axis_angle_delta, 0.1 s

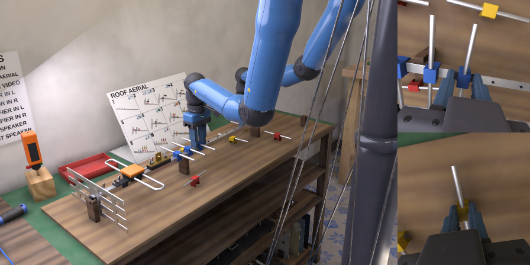R 550 -254 42, 0 -1 -100, 0 -100 1, 19. L 471 122 106, 0 0 -100, -1 -100 0, 31. Base. Camera -415 1012 666, 65 -66 -38, -72 -69 -4

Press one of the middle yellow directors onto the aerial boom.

right position: 0.0 0.0 0.4; gripper: 0.0
left position: 0.0 0.0 0.3; rotation: -0.26 -0.97 0.00 1.3
